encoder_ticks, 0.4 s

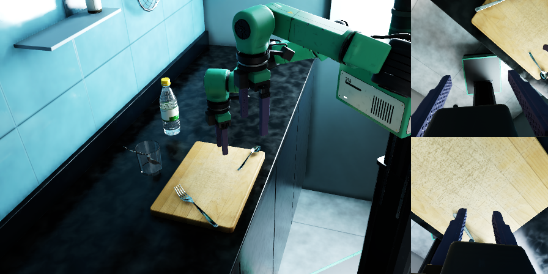R joints 51 57 -54 114 73 -101 54, 445 -242 93, -3 -2 -100, -9 -100 2, 36. L joints 120 12 -93 81 119 -98 70, 464 -11 316, 0 0 -100, 0 -100 0, 80. Torso joints 869. Camera 861 695 813, -30 -78 -55, -91 40 -7
2626,2699,1432,3349,2874,898,2665,36,3416,2190,984,2972,3399,938,2841,80,869

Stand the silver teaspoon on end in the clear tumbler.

2660,2655,1323,3358,2900,847,2432,36,3416,2191,984,2972,3399,938,2841,80,868
